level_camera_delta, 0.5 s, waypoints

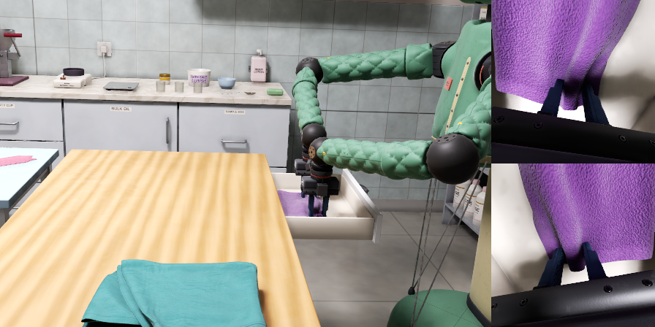R 248 662 1912, -1 100 0, -100 -1 -7, 31. L 254 663 1719, -1 100 0, 100 1 7, 31. Base. Camera 1375, 1 28 96, 100 -4 0

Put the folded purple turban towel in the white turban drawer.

R509503502500500499519 L510505501500500498519
